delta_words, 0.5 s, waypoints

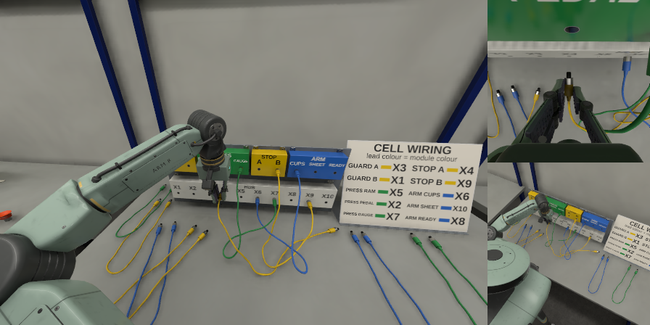R -79 343 426, 3 98 20, 100 -1 -10, 14. Base. Camera 481, 0 46 89, 100 0 0

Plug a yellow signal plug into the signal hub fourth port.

R right 2 down 46 away 14 tipaway 0 close 14
